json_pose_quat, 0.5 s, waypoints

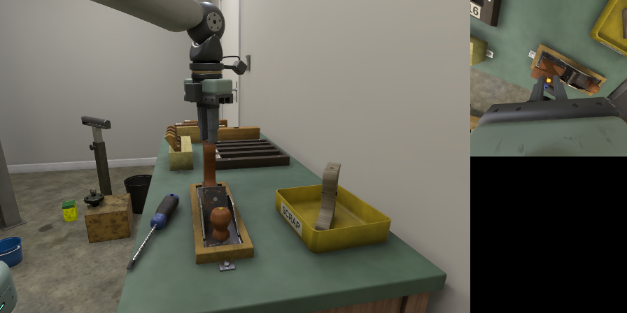R 515 282 152, 0 0 -100, 53 -85 0, 19. Camera 464 -307 287, 17 94 -30, 98 -18 0
{"arm": {"position": [0.515, 0.282, 0.152], "rotation": [0.002, 0.961, 0.277, 0.000], "gripper": 0.019}}

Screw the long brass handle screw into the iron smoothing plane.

{"arm": {"position": [0.515, 0.281, 0.151], "rotation": [0.002, 0.676, 0.737, 0.001]}}
